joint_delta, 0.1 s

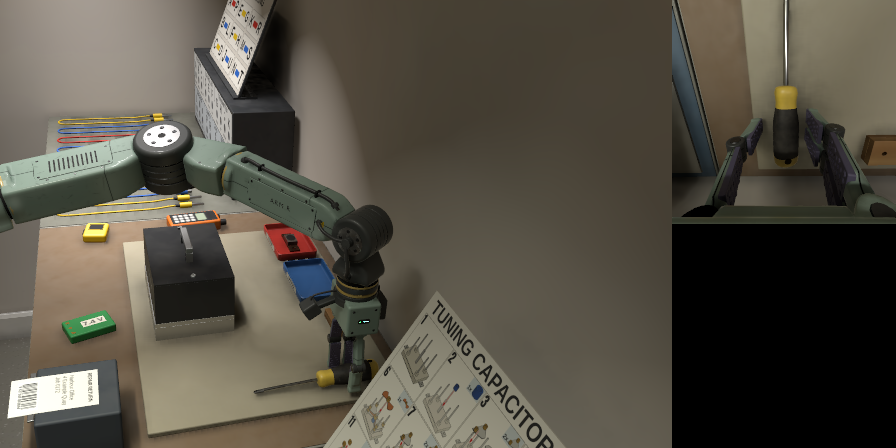R joints -9 103 103 64 -107 -85 -52, 825 -243 36, 0 0 -100, 1 100 0, 54. Torso joints 617. Base. Camera 473 -1078 750, 31 84 -45, 95 -31 7

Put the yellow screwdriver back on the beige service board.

R503522476482491464508537 B500500500
